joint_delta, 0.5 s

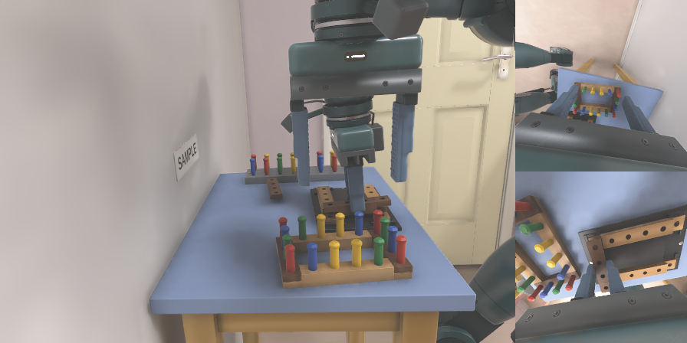R joints 93 18 -111 106 -87 71 -93, 360 -26 782, -9 0 -100, 0 -100 0, 21. L joints 103 46 -102 117 -83 84 -21, 399 168 891, 0 1 -100, 100 0 0, 80. Torso joints 306. Base. Camera 456 524 1001, 9 -95 -29, -99 -7 -7

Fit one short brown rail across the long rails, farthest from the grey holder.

R493497496494494496494479
